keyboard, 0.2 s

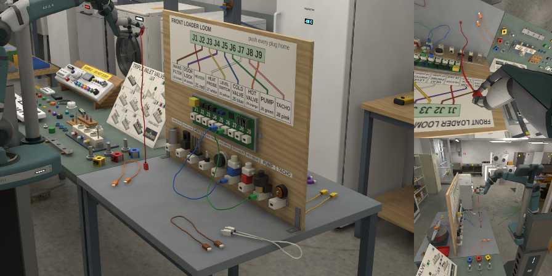R -254 394 2351, 95 20 25, -28 90 33, 5, tips 18 32 125, 19 59 126, 7 45 62. Base. Camera 995, 0 33 94, 100 1 0

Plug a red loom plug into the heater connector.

> a5 f24 w9 k6 q6 l2 x5
